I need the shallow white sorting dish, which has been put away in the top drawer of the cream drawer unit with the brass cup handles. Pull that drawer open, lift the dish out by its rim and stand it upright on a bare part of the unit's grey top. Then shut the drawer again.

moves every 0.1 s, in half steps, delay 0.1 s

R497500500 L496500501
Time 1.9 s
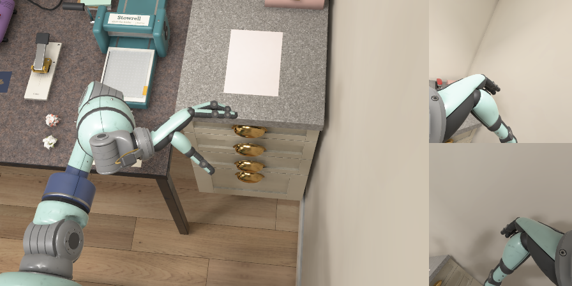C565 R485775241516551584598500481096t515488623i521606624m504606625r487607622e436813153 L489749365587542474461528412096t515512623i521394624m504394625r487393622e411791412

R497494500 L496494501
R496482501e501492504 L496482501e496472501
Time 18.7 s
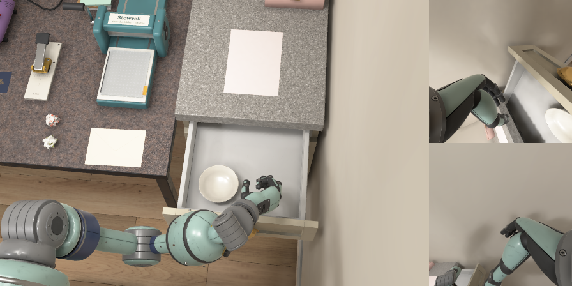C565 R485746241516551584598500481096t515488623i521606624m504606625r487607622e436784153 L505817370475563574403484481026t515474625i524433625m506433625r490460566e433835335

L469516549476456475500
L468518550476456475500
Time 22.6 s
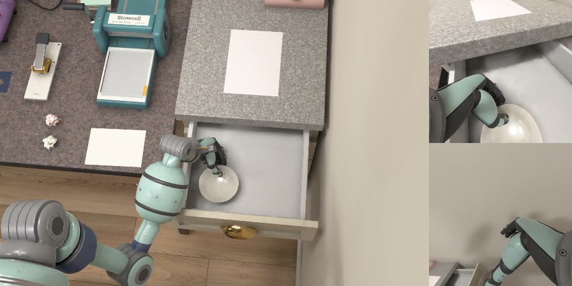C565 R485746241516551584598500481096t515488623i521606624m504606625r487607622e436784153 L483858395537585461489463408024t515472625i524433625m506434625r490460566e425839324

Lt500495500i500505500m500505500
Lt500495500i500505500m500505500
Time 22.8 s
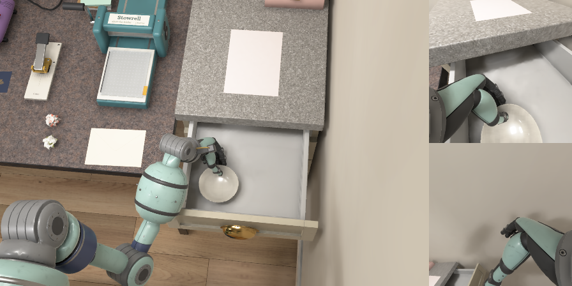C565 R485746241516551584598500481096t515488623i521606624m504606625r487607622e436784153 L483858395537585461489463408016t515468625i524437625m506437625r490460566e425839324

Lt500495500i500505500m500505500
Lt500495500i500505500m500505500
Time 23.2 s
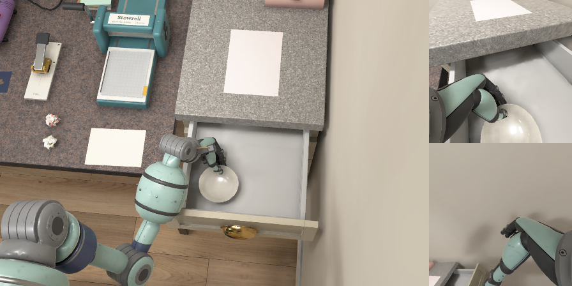C565 R485746241516551584598500481096t515488623i521606624m504606625r487607622e436784153 L483858395537585461489463408004t515463625i524443626m506444625r490460566e425839324

Lt499500500i500506500m500505500
L498498501t500491497i499504498m500503498r500500499
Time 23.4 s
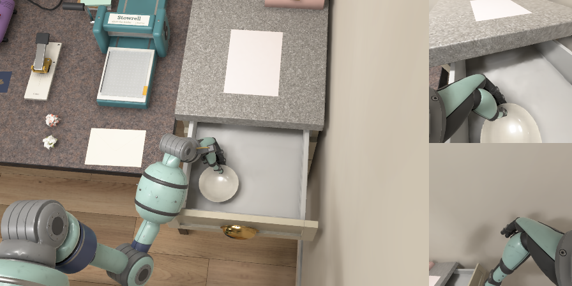C565 R485746241516551584598500481096t515488623i521606624m504606625r487607622e436784153 L483858395537585461489463408000t516461625i524446626m506446626r490460566e425839324

L498488501t502475489i497510495m500509494r500500497e506498508
L498478501t505462478i496515491m499514490e501500514
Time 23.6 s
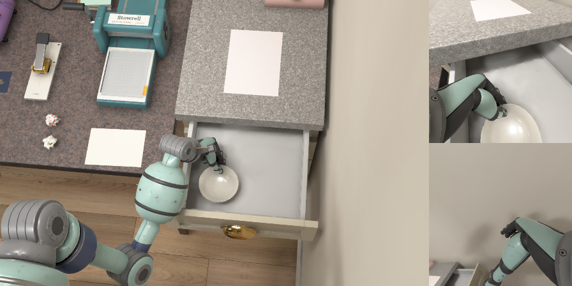C565 R485746241516551584598500481096t515488623i521606624m504606625r487607622e436784153 L483858395537585461489463408000t515460625i524447625m506447625r490460566e425839325

L497468500t506461477i496518491m498517489r500500497e497500522
L497460500m498518489r500500497e507496522
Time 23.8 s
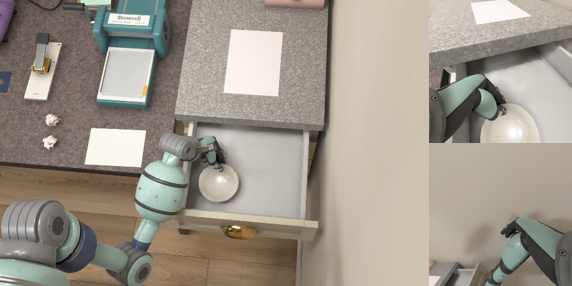C565 R485746241516551584598501481096t515488623i521606624m504606625r487607622e436784153 L483855395537585461489463408000t515458624i524447625m506447624r490460564e424839327

L496448501r500500497
L497438500i496518491r500500497
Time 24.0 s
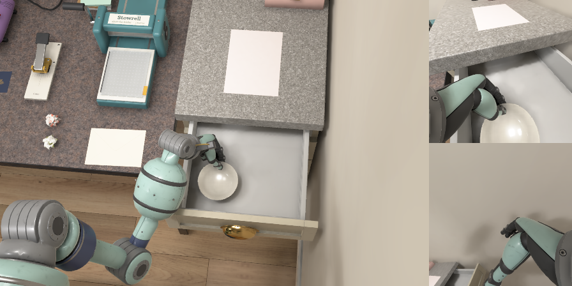C565 R485746241516551584598500481096t515488623i521606624m504606625r487607622e436784153 L483852395537585462489463408000t515457624i523447625m506447624r490460562e424839328

L498444501t506463478r500499497
L498454501
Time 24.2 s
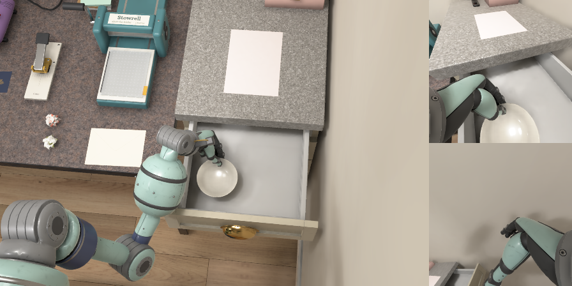C565 R485746241516551584598500481096t515488623i521606624m504606625r487607622e436784153 L483844395537585462489463408000t515457624i524448625m506447624r490460560e428837332

L497474500r500499498
hold
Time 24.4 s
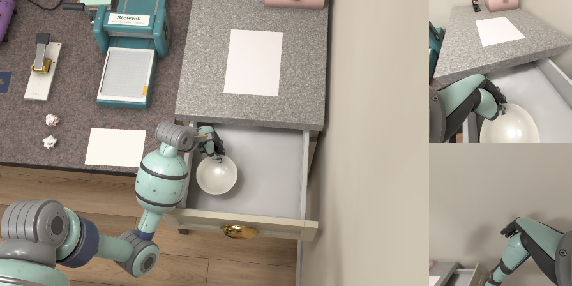C565 R485746241516551584598500481096t515488623i521606624m504606625r487607622e436784153 L483840395537585462489463408000t516458624i525448625m506447624r490459558e429837333

Lr500499498
hold
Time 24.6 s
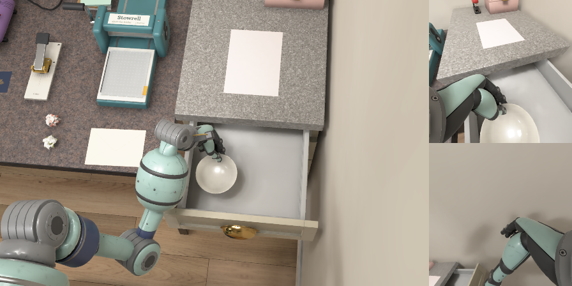C565 R485746241516551584598500481096t515488623i521606624m504606625r487607622e436784153 L483839395537585462489463408000t516458624i525448625m506447624r490458557e429837333

L501496502498498501500
L517484509499486498500
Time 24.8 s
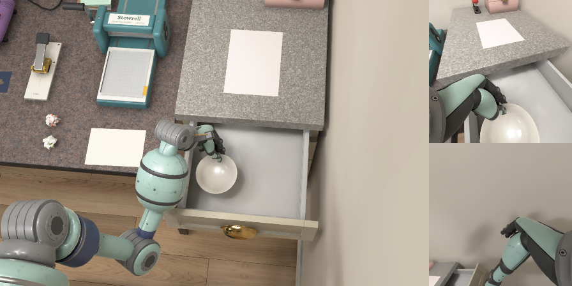C565 R485746241516551584598500481096t515488623i521606624m504606625r487607622e436784153 L483840395537585462489463408000t516458624i525448625m506447624r490458556e429836333

L536470518498472494500
L553456527495458494500
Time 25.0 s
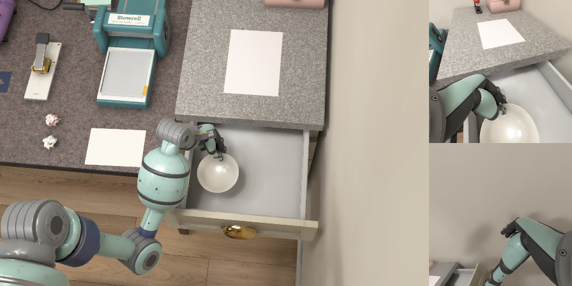C565 R485746241516551584598500481096t515488623i521606624m504606625r487607622e436784153 L485838396539584463493463408000t516458624i525448625m506447624r490458556e431836333

L562446536492450493500
L564444544491448492500
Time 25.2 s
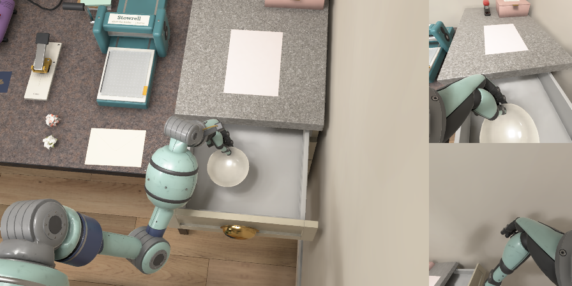C565 R485746241516551584598500481096t515488623i521606624m504606625r487607622e436784153 L493832400548582470511460409000t515458624i525448625m506447624r490458556e442829334

L563446550490450493500
L562452558489452496500
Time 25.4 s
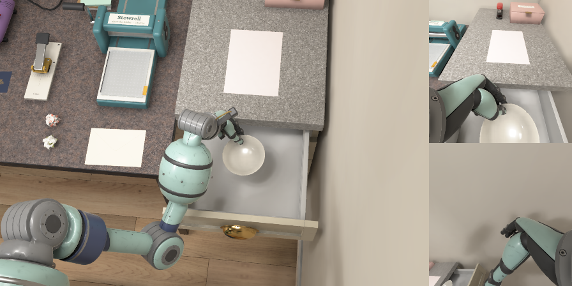C565 R485746241516551584598500481096t515488623i521606624m504606625r487607622e436784153 L501826406556580477527456414000t515458624i525448625m506447624r490458556e451822336

L561458564489454498500
L560468570490456503500
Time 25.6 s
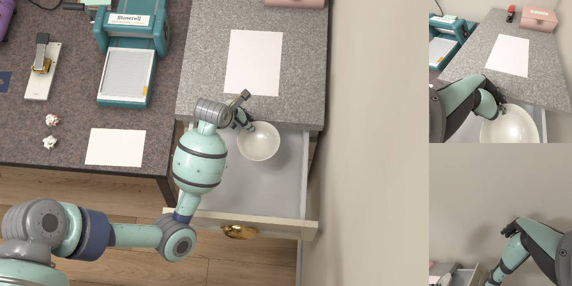C565 R485746241516551584598500481096t515488623i521606624m504606625r487607622e436784153 L506822411559579483538454420000t515458624i525448625m506447624r490458556e454818338

L560478572492460503500
L553488570494468505500
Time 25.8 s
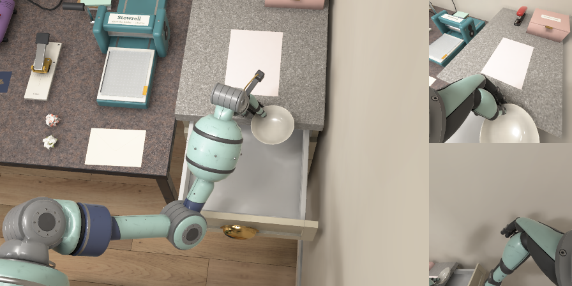C565 R485746241516551584598500481096t515488623i521606624m504606625r487607622e436784153 L515818421561579491554451432000t515458624i525448625m506447624r490458556e463805347

L548498566496472508500t507462477r500499500
L542506559499478508500
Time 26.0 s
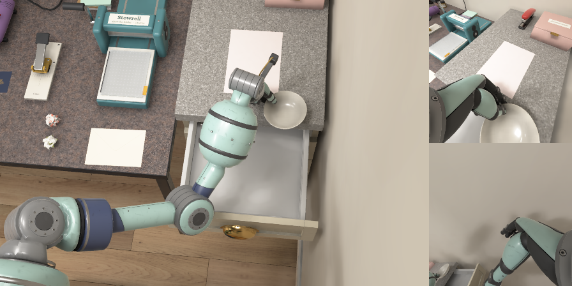C565 R485746241516551584598500481096t515488623i521606624m504606625r487607622e436784153 L522817429559581497563451440000t516458624i525448625m506447624r490458556e466797354

L536512551500482507500
L524514535501488504500
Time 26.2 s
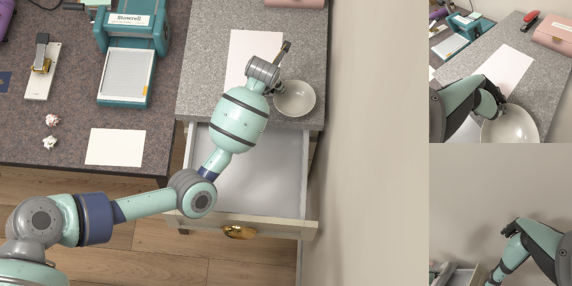C565 R485746241516551584598500481096t515488623i521606624m504606625r487607622e436784153 L526819436556583501570453446000t516458624i525448625m506447624r490457556e467790360

L512514519501494502500
L502514506i493518490
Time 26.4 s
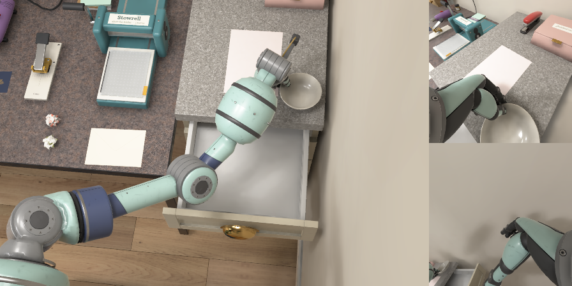C565 R485746241516551584598500481096t515488623i521606624m504606625r487607622e436784153 L529820439555584504573455448000t516458624i525448625m506447624r490457556e466787364

L497512500
L495510496
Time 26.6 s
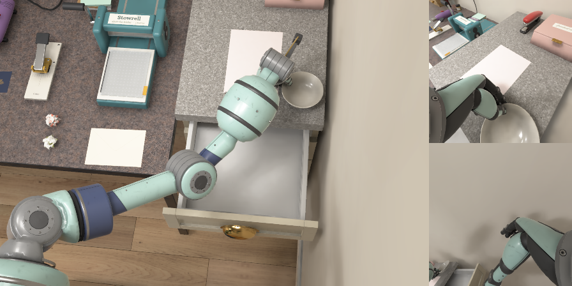C565 R485746241516551584598500481096t515488623i521606624m504606625r487607622e436784153 L530821440554584505573455449000t516458624i525448625m506447624r490457556e466787364

L495504496
hold
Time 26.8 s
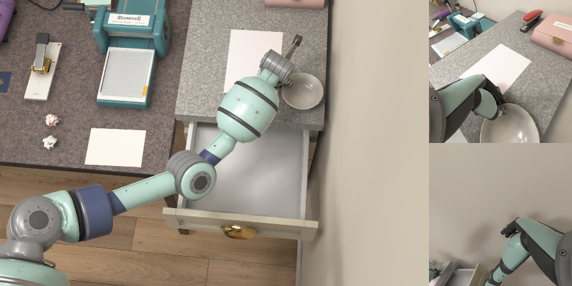C565 R485746241516551584598500481096t515488623i521606624m504606625r487607622e436784153 L530823440555584505573455448000t516458624i525448624m506447624r490457556e466787364

hold
Lt506465480i494516491m499517490
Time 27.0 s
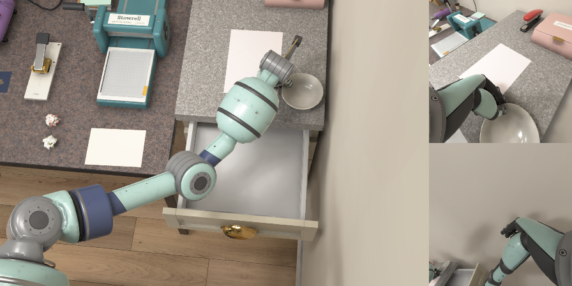C565 R485746241516551584598500481096t515488623i521606624m504606625r487607622e436784153 L530823440555584505573455448000t516458624i525448624m506447624r490457556e466787364

Lt503483493i497507497m499508496
Lt500501500i499500500m501500500
Li500499500m501499500
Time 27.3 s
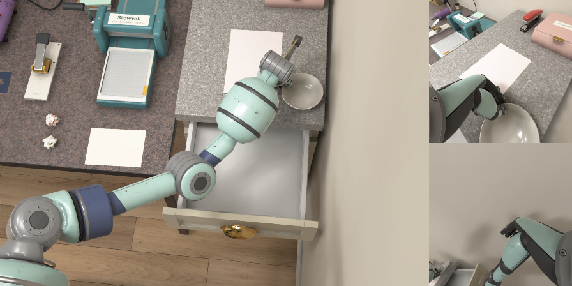C565 R485746241516551584598500481096t515488623i521606624m504606625r487607622e436784153 L530823440555584505573455448000t516459624i525448625m505447625r490457556e466787364

hold
Lt500499500i500499500m500499500
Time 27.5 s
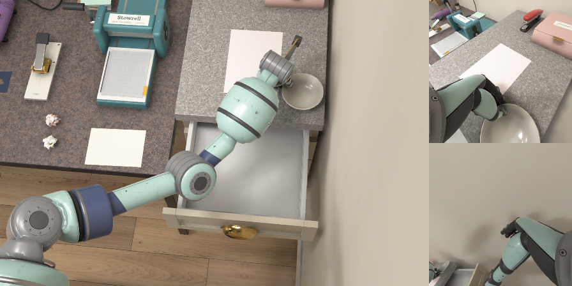C565 R485746241516551584598500481096t515488623i521606624m504606625r487607622e436784153 L530823440555584504573455448000t515461624i525446625m506445625r490457556e466787364

Lt500501500i500498500m500498500
Lt500506499i500494500m500494500r500501501
Lt500511499i500491500m500491500r500501505
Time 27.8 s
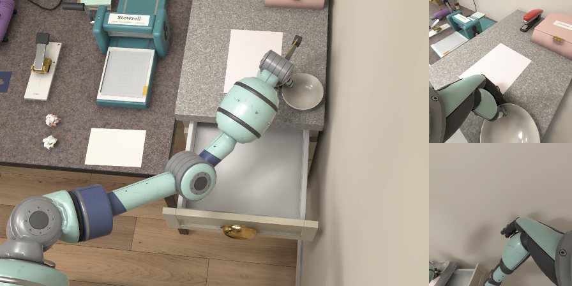C565 R485746241516551584598500481096t515488623i521606624m504606625r487607622e436784153 L530823440555584504573455448004t515462624i525444625m506443625r490457556e466787364

Lt500509500i499492501r500503506
Lt500504501i499496501m500497501r500502507
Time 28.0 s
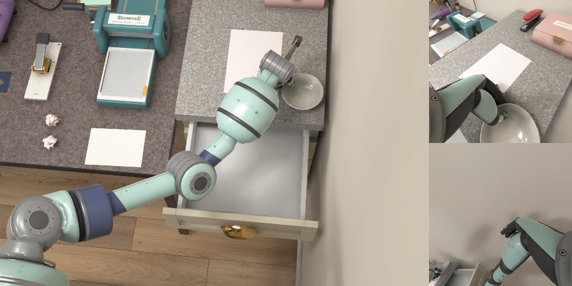C565 R485746241516551584598500481096t515488623i521606624m504606625r487607622e436784153 L530823440555584504573455448015t515468624i525439625m506438625r490458559e466787364

Lr500501505
hold
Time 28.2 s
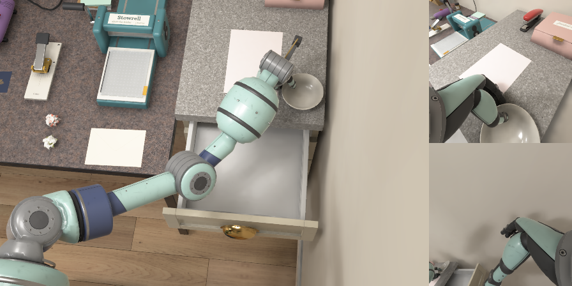C565 R485746241516551584598500481096t515488623i521606624m504606625r487607622e436784153 L530823440555584504573455448019t515471625i524437626m506436626r490460564e466787364

L491484502
L483466508r500500501
